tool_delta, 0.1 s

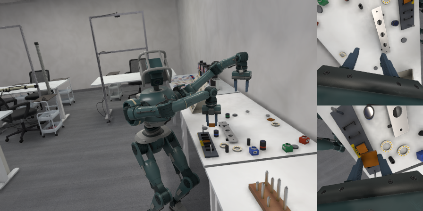R 271 601 1315, 0 100 0, 97 0 -23, 39. L 488 430 1419, -1 100 1, -83 -1 56, 56. Base. Camera 747, -3 32 95, 99 11 0

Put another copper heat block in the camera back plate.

R529479519500500491490 L500500500 B500500500
